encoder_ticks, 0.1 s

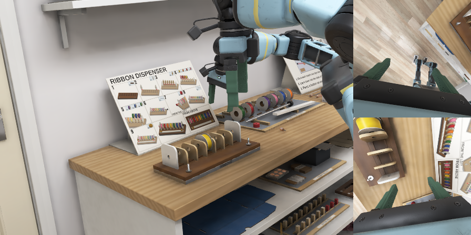R joints 144 48 -98 100 -88 93 -9, 561 -283 144, 18 -11 -98, 85 -49 21, 80. L joints 18 132 48 107 137 -98 45, 393 284 319, 0 0 -100, 0 -100 0, 110. Torso joints 303. Base. Camera 240 1131 523, 32 -91 -28, -95 -30 -8
3683,2600,931,3189,1051,3105,1942,80,2251,3553,2598,3271,3605,934,2562,110,303,0,0,2048

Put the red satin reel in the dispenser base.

3700,2678,917,3197,1046,3110,1871,80,2250,3553,2597,3272,3604,935,2562,110,304,0,0,2048
